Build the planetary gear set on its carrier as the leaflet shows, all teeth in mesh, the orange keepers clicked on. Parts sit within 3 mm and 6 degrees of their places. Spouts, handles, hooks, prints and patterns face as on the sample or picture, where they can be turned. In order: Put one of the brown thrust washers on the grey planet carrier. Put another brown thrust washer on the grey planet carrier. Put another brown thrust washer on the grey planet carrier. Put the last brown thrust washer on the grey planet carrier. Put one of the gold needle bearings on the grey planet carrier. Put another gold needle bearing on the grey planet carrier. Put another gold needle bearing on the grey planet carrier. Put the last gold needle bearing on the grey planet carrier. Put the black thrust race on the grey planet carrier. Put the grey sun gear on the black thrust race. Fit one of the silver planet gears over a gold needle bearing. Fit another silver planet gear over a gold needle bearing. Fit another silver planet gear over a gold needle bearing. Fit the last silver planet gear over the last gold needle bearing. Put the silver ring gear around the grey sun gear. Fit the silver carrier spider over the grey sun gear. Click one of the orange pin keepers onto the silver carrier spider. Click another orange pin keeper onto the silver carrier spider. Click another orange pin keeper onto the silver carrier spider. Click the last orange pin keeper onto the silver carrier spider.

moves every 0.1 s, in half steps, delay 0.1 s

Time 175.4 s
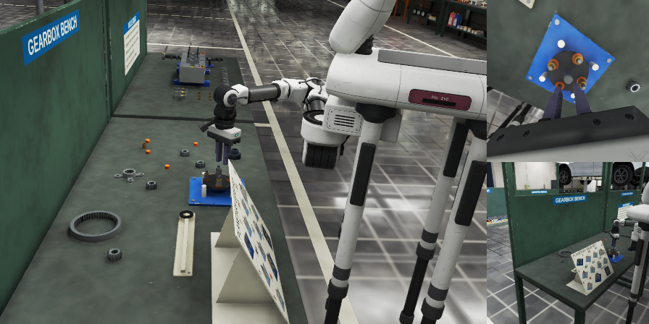C525 R501674621501600500425501566023e579620665

B506460500
B506458500
B507456499
B507454500
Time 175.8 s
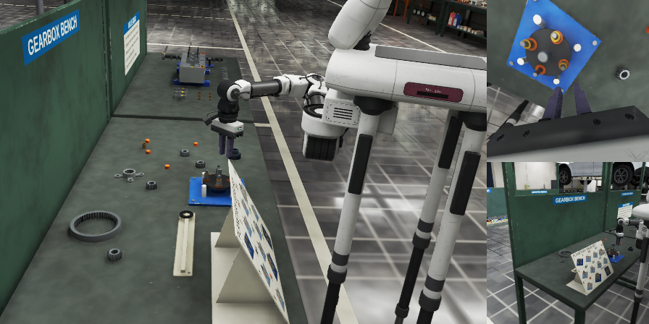C525 R504674637501600500425501566023e581620681

B507453499
B507452500
B507453499
B507453500
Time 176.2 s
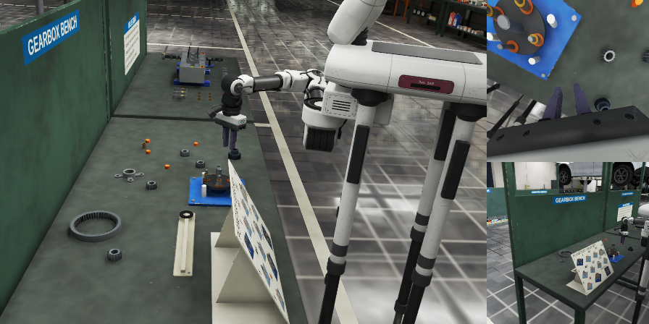C525 R506674656501600500425501566023e584620699

B506455499
B506456500
B506458500
B506461500
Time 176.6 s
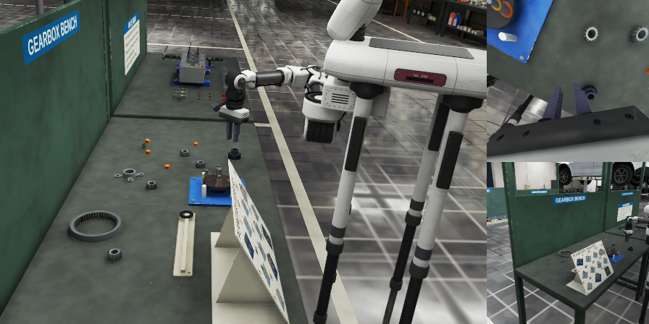C525 R509674674501600500425501566023e587620718

B506464499
B505468499
B504472500
B503476500
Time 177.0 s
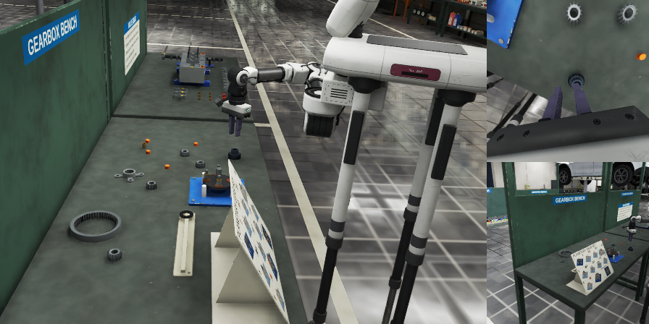C525 R511674689501600500425501566023e589620733

B503480500
B503485500
B502490500
hold
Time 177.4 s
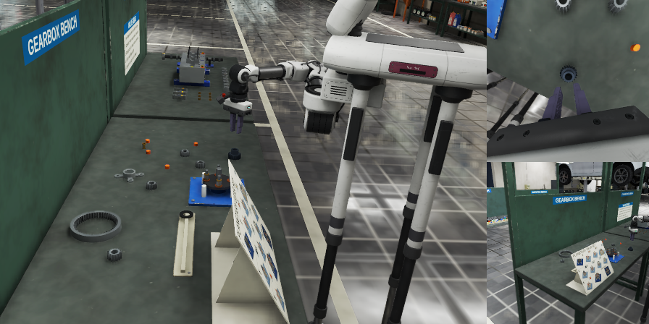C525 R512674696501600499425501566023e590620741

hold
hold
hold
hold
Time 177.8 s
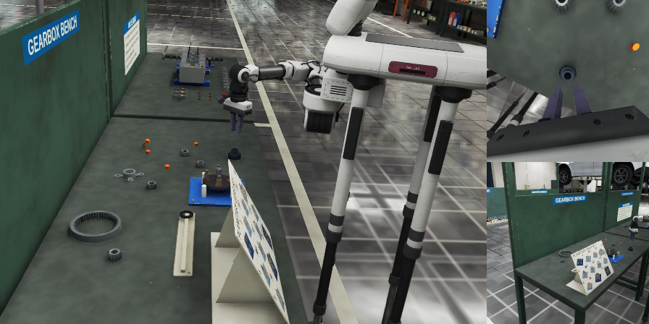C525 R512674697501600500425501566023e590620742

R480500503500500500509
R454500505
R419500508
R396500511
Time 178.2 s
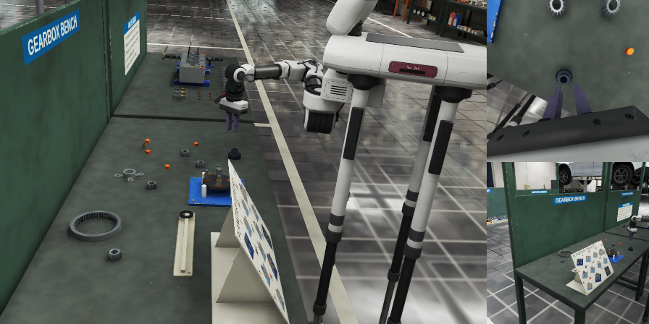C525 R506674697501600500425501566028e586619742

R384500512
R380502513
R380502513
R380500513
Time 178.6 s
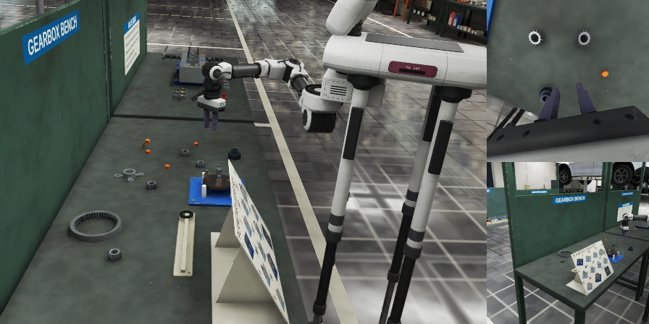C525 R483674700501600499425501566032e567619740

R380500513
R380502513
R378502511
R380502513
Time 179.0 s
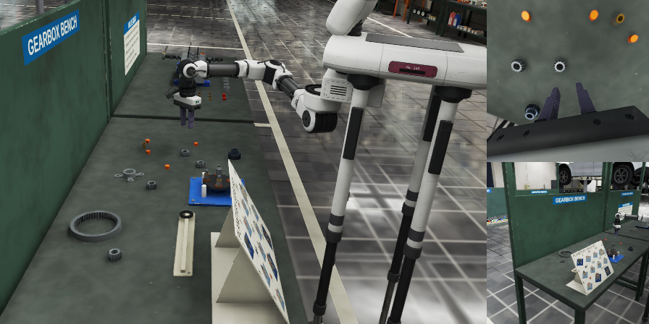C525 R460674702501600499425502566032e546620734

R380504513
R381510514
R380522513
R387536512
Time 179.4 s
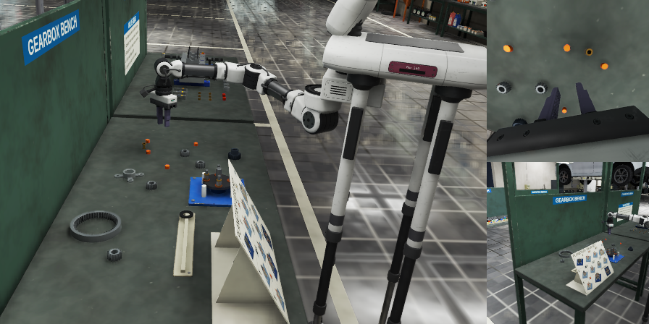C525 R436675705501600499425502566032e527623721

R410554510503500500500
R438564507
R466556505
R487542502
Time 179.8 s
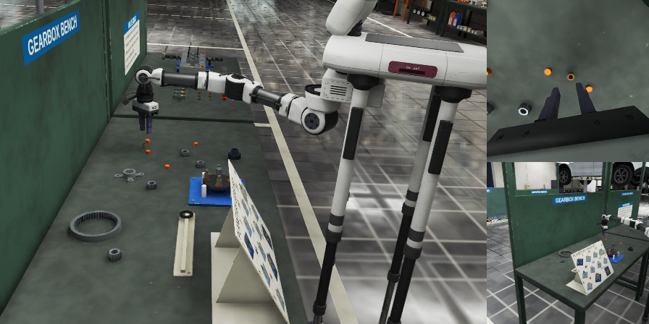C525 R419685706501600500425501566032e510630703

R497524502
R500514500
R500506500
hold
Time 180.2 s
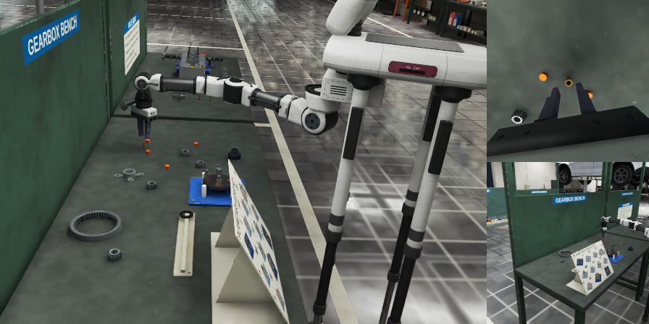C525 R418690706501600500425501566032e508633701

hold
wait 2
R500516503
R501532504
R501552504
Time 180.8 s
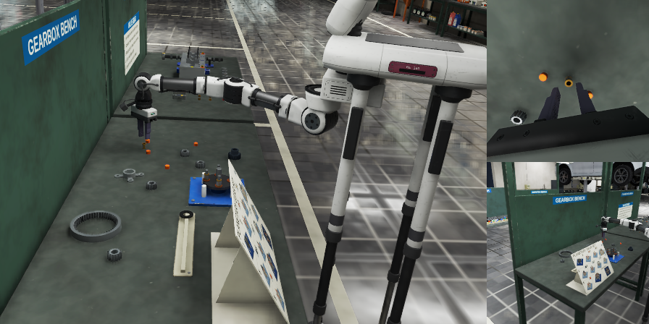C525 R418691707501600500425501566032e508634701

R501558502
R501550502
R500532500
R500518500
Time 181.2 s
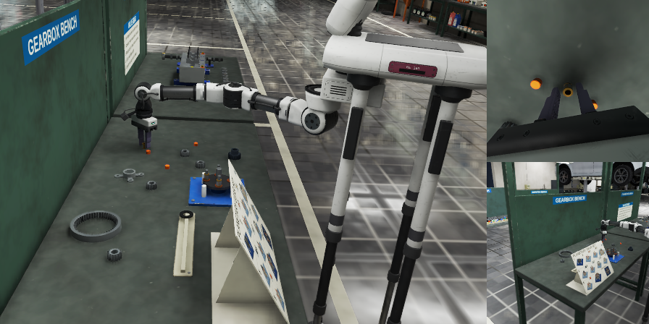C525 R419701707501600500425501567032e508639702

R500512500
hold
R500514500500500500480
hold
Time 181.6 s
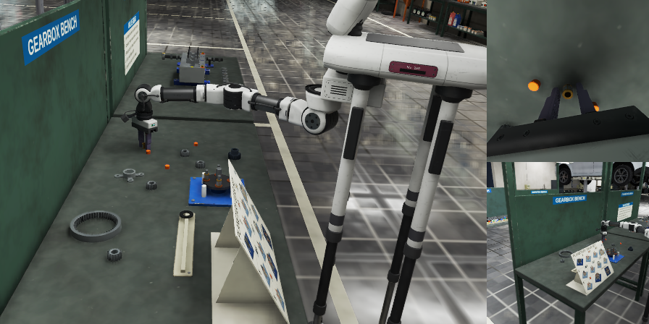C525 R419702707500600500425500567032e508640702

hold
hold
hold
hold
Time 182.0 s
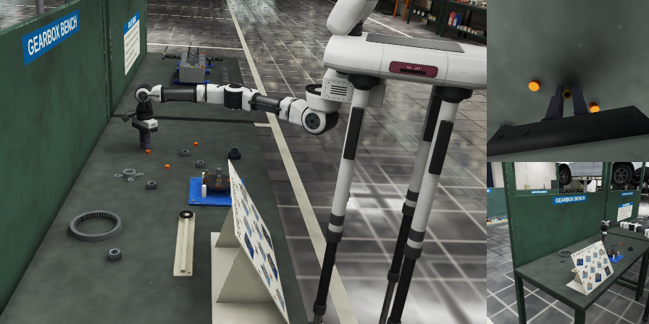C525 R419702707500600499425500567017e509640702

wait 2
R498492501
R500468500
R504428495
R514400485
R532396469
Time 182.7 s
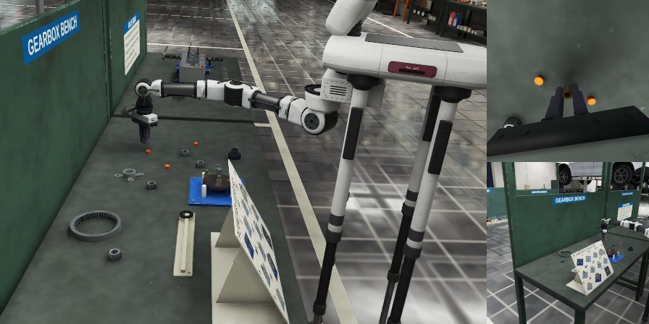C525 R419693707500600500425500567017e509636703

R550412453
R566434435
R577454425
R582474419
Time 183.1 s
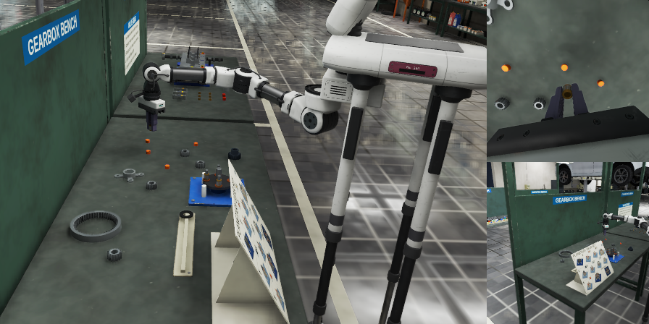C525 R430677696500600501425500566017e517625712

R584486415
R585496414
R585500414
R584500415
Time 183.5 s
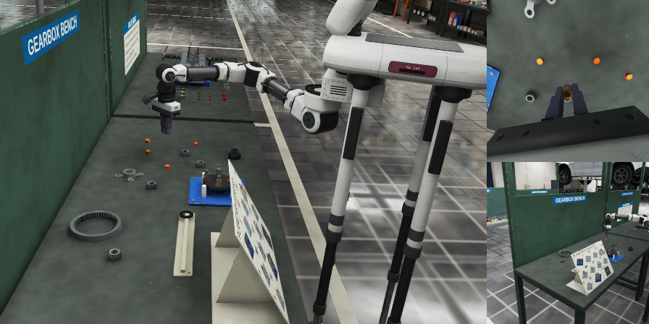C525 R446675680500600501425500566017e526621720

R584500415
R585500414497500500500
R585500414e510496507
R587500415
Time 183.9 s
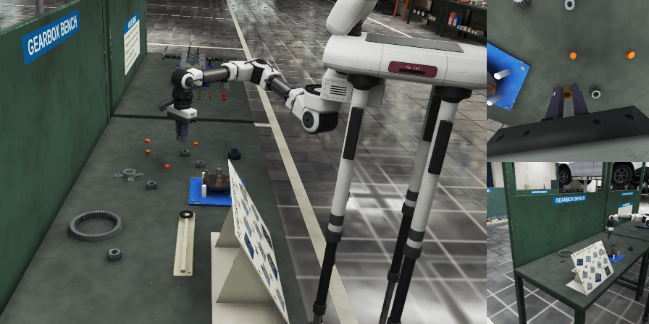C525 R463675663500600500425500566017e531618723

R587502415
R585500414
R584500415
R584500415
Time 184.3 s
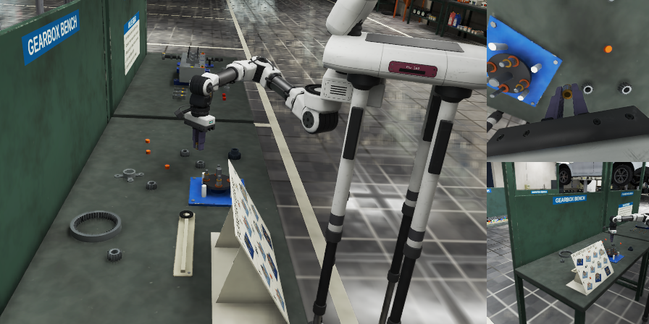C525 R481675647500600500425500566017e531616722

R584500415
R585498414
R583500418
R577500425
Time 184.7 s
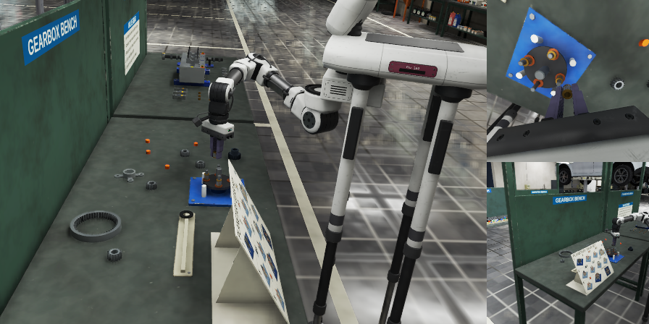C525 R498675630500600501425500567017e526612717

R565502436
R543506458
R524512475
R508512491
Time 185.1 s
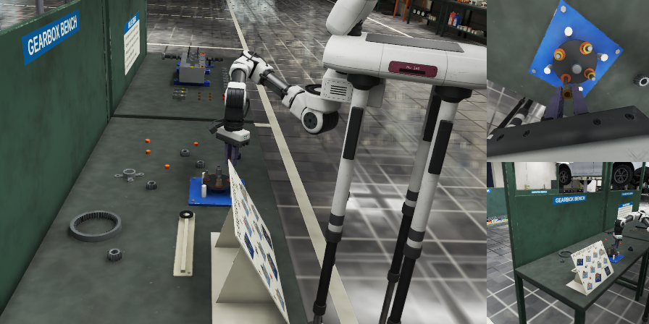C525 R509676619500600501425500567017e520608709

R503510498
hold
hold
R497500500
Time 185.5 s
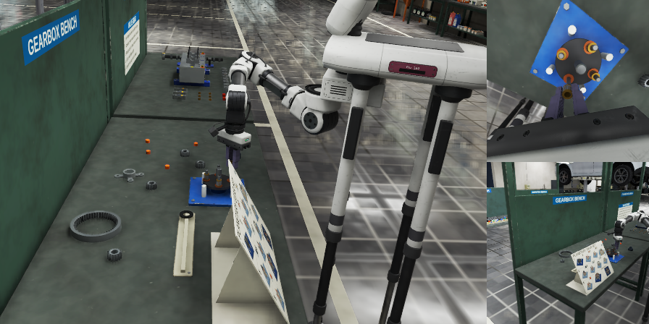C525 R510677619501600500425500567017e519609708

hold
hold
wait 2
R501504504
R502508506
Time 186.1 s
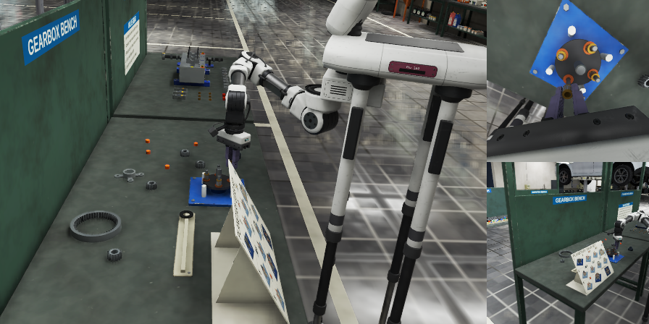C525 R509677619501600500425500567017e519609708

R501514504
R500518500
R500526500
R500532500
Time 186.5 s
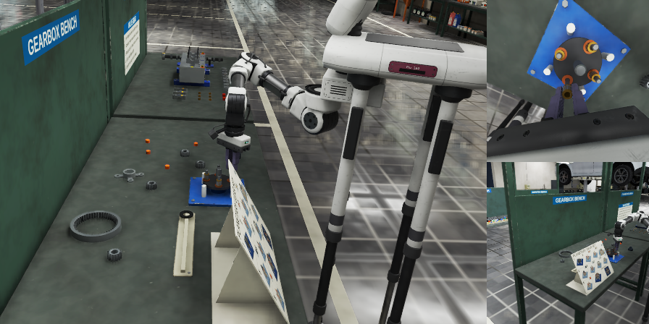C525 R510680619501600500425500567017e519610708

R501538502
R500542500
R500534500
R500520500
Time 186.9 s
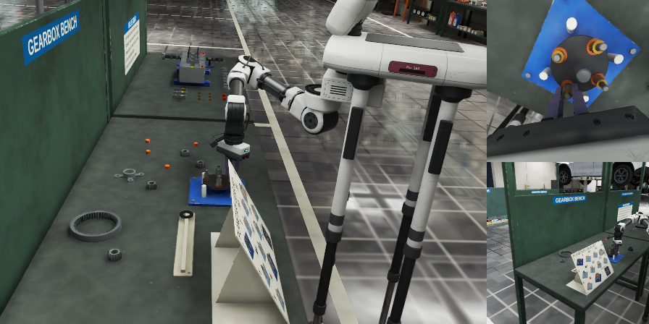C525 R510688619501600500425500567017e517613708

hold
R500502500
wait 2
R500500500500500500510
R500500500500500500506
hold
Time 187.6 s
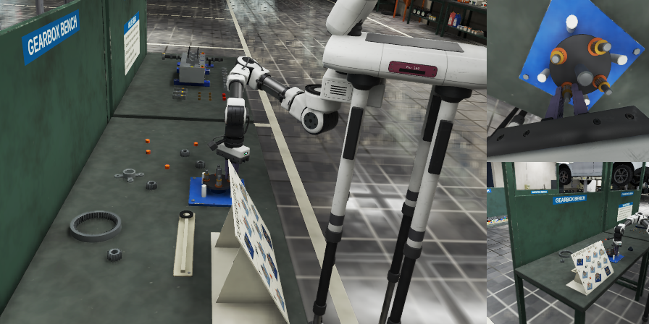C525 R510690619501600500425500567017e517614708

hold
hold
hold
R500488500
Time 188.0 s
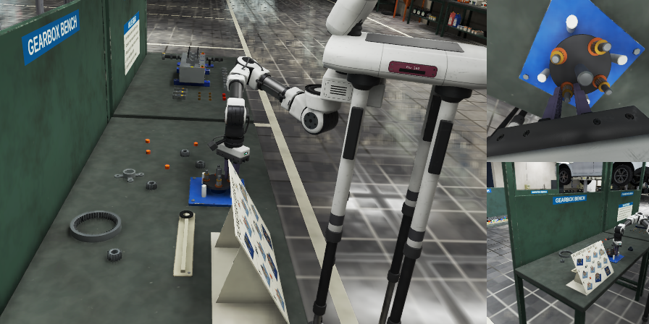C525 R510690619501600500425500567023e517614708

R500468500
R493446490500498500500
R481430472500494500500
R464438445500488500500
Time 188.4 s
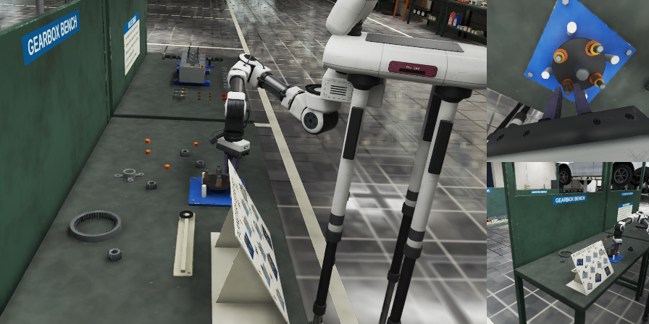C525 R509682618501600500425500566023e518611708

R446464421500478500500
R437488405500472500533
R433498400500470500500e440524400
R432502399500470500500
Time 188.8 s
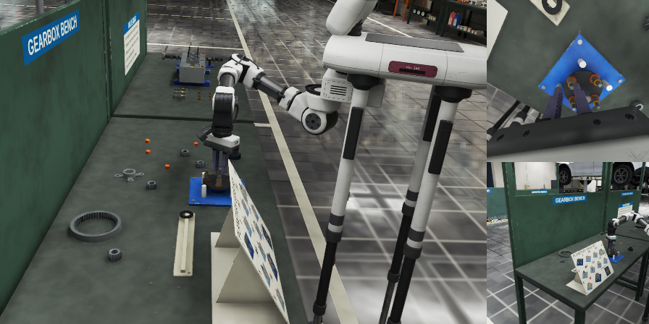C525 R498675602501600500416500554023e510609694

R432506399500468500500
R431514401500468500500
R433524403500470503500
R441540414500472503500
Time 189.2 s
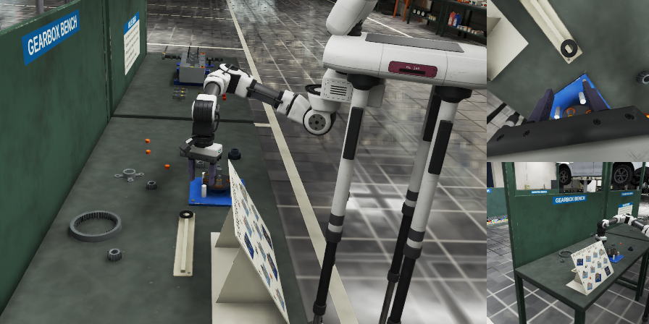C525 R485677582502600501406501534056e500615673

R455556434500476503500
R472560459498484501500
R484550482498492501500
R495532496
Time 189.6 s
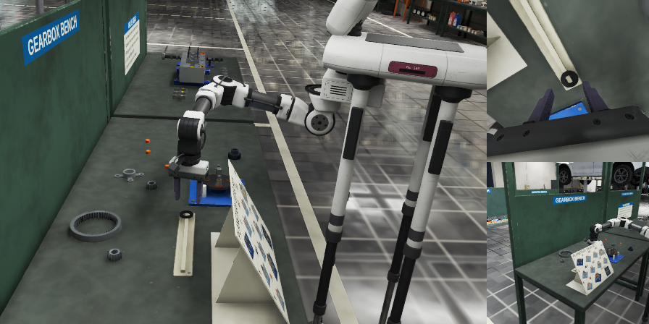C525 R477687570501600501402501521056e496622658

R500518500
R500510500
hold
hold
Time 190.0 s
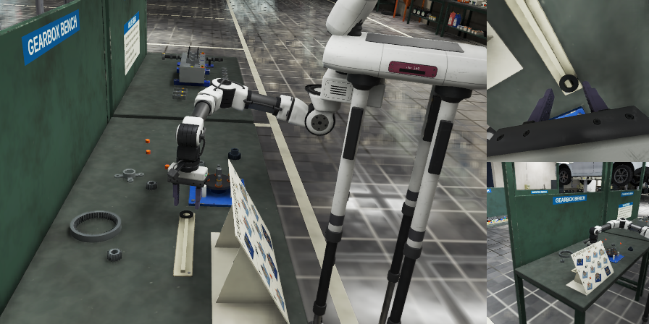C525 R476690570501600500402501520056e496624658

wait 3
R501518504
R502534506
R502542506
R500534503
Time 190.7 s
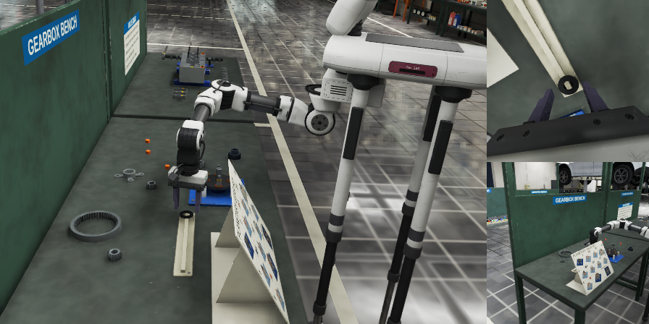C525 R476695571500600500402500520056e496626658

R500524503
R500516503
hold
hold
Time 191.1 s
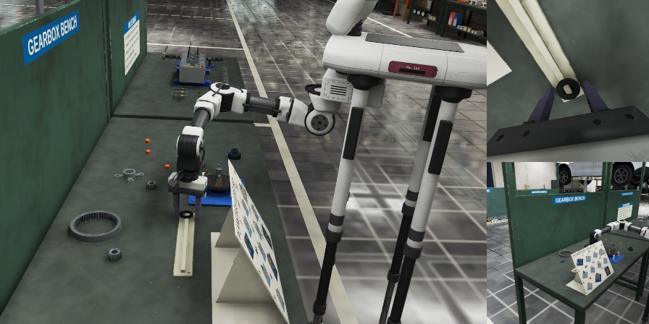C525 R476699572501600500402500520056e495628659

hold
R499500498500500500480
hold
hold
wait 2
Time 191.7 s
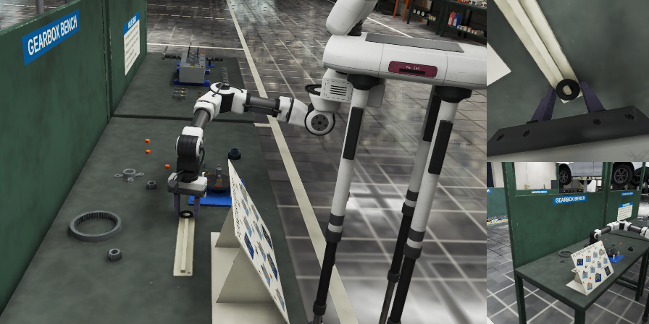C525 R476699571501600500402500520042e495629659

hold
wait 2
R500480500
R501458502500502500500
R503428508500506500500
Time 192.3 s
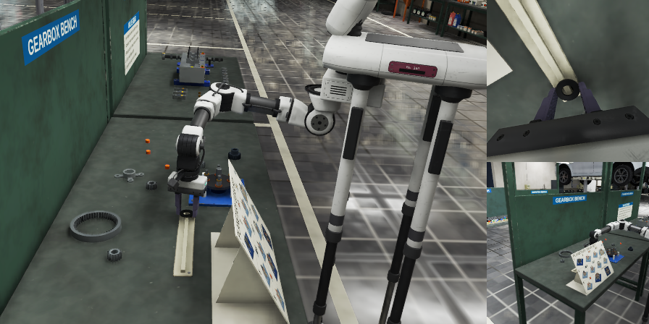C525 R476697571501600500402501520041e495628659

R509412518500512500500
R520410540500520500500
R532426563502526499500
R539450583502530499500
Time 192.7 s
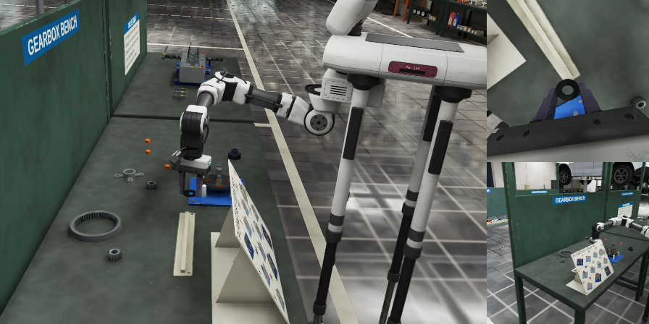C525 R479681577500600500405500530041e497619663

R543468595500532500500
R547484600500532500500
R548494601500530497500
R547500600500530497500
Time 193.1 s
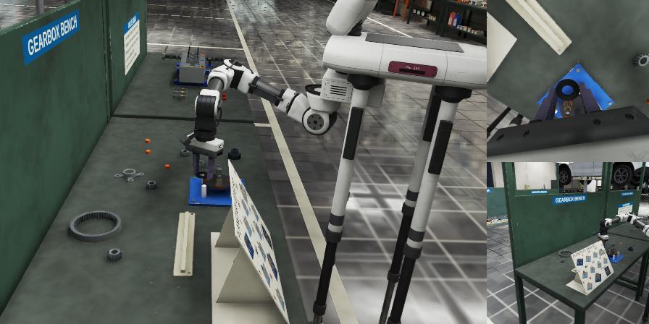C525 R488675595500600500413500550041e503612682

R546502598499530498500
R542502586500524500500
R534502569502516499500
R521506544502508499500
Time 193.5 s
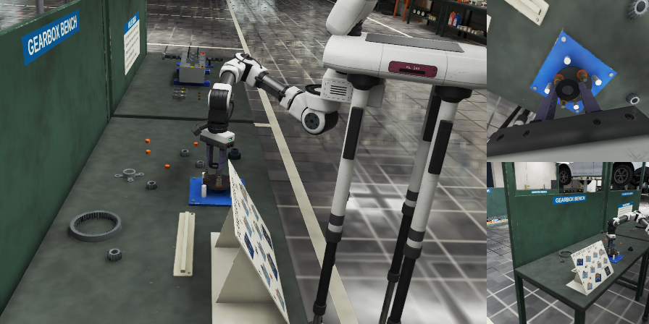C525 R497675614500600500424500565041e514609700

R511510524
R504512509
R501510502
R500506500
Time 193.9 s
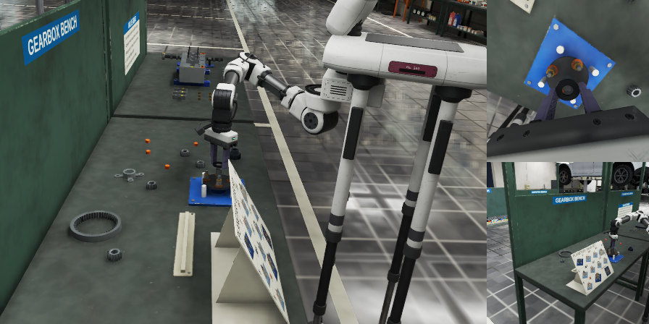C525 R499677618501600500425500566041e518609706

hold
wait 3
R500504500
R503508500
R503516500
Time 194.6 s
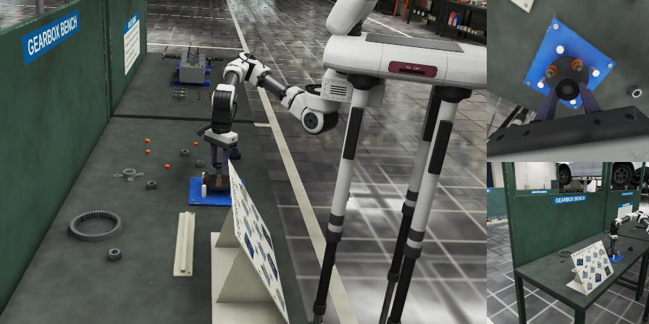C525 R499678618501600500425500566041e517610706

R500522500
R499534498
R500542500
R502546499
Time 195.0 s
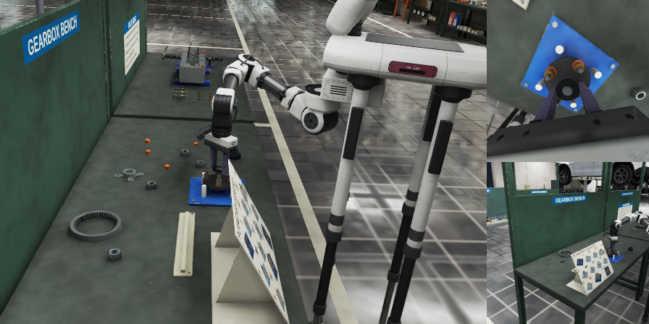C525 R499682618501600501425500566041e516612706

R501540502
R500528500
R500514500
R500506500
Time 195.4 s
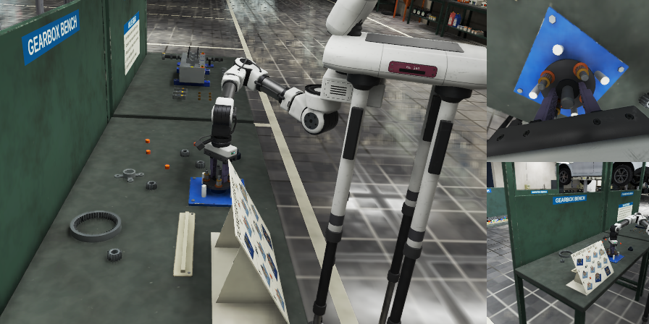C525 R499690618501600500425500566041e515615706

hold
hold
R500504500500500500510
R500504500500500500506
hold
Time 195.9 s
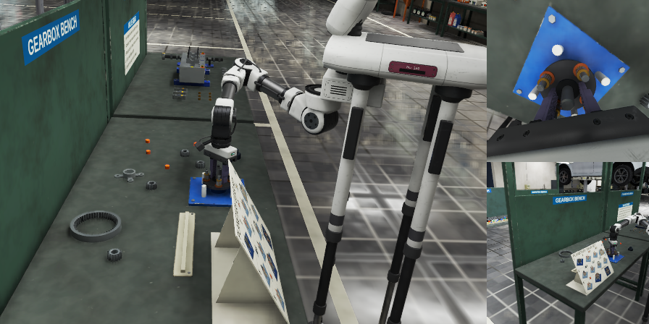C525 R499690618501600500425500566042e515615706

hold
R503492498e499504498
R503474498
R500446507
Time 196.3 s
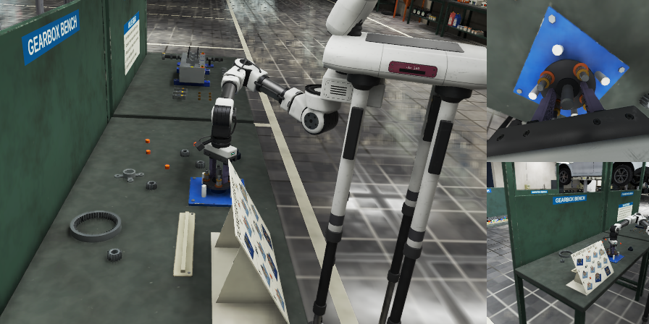C525 R499689618501600500425500566047e515616706

R502424523
R508430551
R514456582
R517482607500502500497
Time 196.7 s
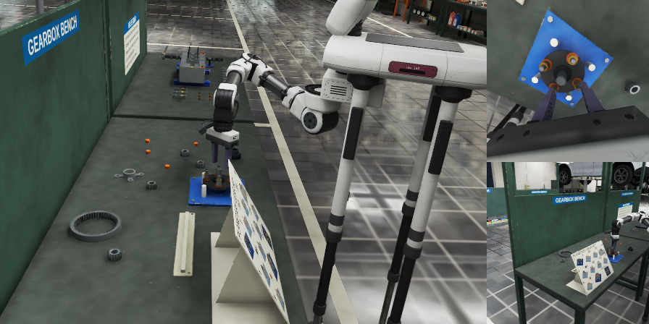C525 R500677625500600500425500566047e520611710

R519496616
R519500616
R519500616
R519500616e610530563
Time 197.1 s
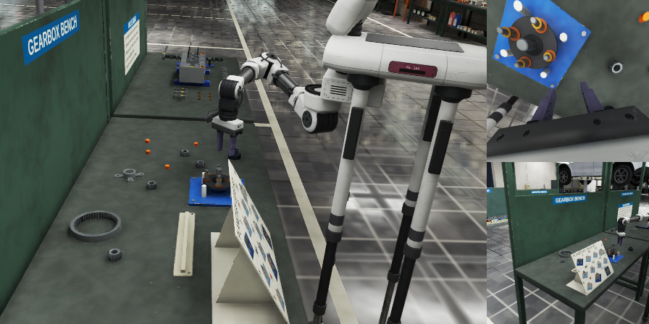C525 R504675647500600500426500567044e540613727

R521502614
R519502613
R521504614
R519508616
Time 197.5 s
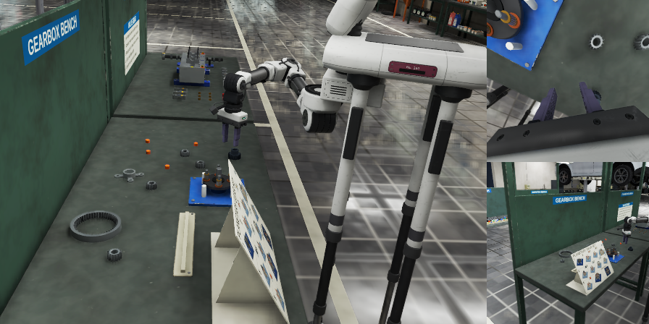C525 R508676670500600499426501567044e563619739

R518516614
R517528600
R515540581
R510542553
